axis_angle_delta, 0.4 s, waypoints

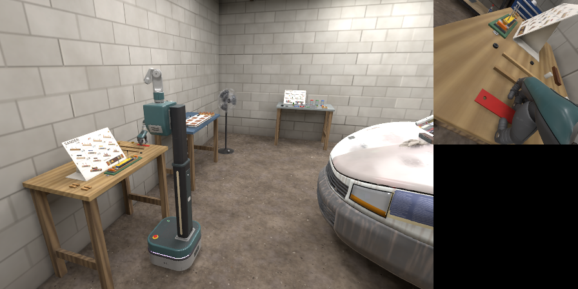R 487 -365 8, -1 1 -100, 4 100 1, 25, tips 16 19 106, 16 75 107, 6 43 74, -10 40 66, -21 39 59. Base. Camera -854 1472 768, 29 -90 -33, -95 -30 0

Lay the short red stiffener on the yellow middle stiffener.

position: 0.0 0.1 -1.5; rotation: -0.70 -0.70 0.11 0.1; gripper: 2.5; thumb: 0.0 0.0 0.0; index: -0.1 0.0 0.0; middle: 0.0 0.0 0.0; ring: 0.0 0.0 0.0; little: 0.0 0.0 0.0
base: 0.0 0.0 0.0
